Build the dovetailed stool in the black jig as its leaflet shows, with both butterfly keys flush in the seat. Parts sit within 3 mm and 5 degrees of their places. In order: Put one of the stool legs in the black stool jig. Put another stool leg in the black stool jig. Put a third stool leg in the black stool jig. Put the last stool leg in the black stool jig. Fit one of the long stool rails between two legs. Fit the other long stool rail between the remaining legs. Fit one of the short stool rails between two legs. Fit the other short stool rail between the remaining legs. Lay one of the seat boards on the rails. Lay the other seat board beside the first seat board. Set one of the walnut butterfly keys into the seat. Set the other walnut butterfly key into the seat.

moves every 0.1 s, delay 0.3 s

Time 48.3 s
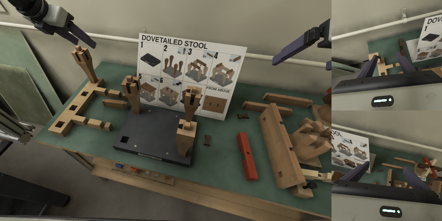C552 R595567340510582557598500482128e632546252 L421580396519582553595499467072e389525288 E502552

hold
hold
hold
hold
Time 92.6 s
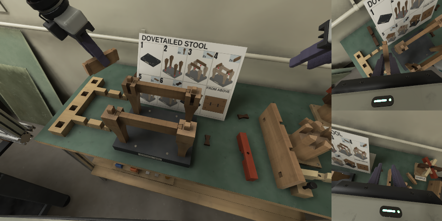C552 R595567340510582557598500482035e633542249 L451576358522594527576500435017e390506280 E502552

L515516478499491499500
L507515490e502506507
L503509497e498510506
Le498505502
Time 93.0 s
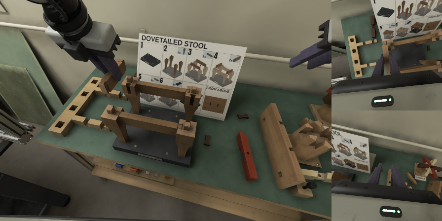C552 R595567340510582557598500482035e633542249 L464578339509594534596501472017e395497279 E502552

L500500500
hold
hold
hold
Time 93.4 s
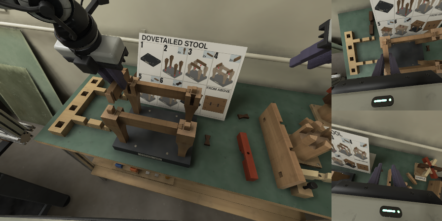C553 R595567340510582557598500482035e633542249 L466582337509594534597500474017e396498281 E502552

hold
L500501500
L500503500
L500505500
L500505500
